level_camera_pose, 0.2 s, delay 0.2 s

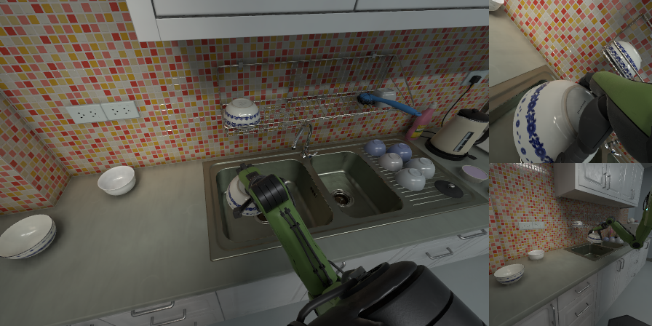R 20 522 423, 11 96 27, -40 -21 89, 96, tips 16 -20 118, 21 123 112, 4 122 115, -13 117 115. Base. Head -29 43. Camera 702, 0 68 73, 100 0 0
R505630356511596527460479589096t500500500i500500500m500500500r500500500 B500500500 E500500

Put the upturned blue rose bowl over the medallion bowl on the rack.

R504610368509591540464465586096t499524507i499485507m501486504r501497502
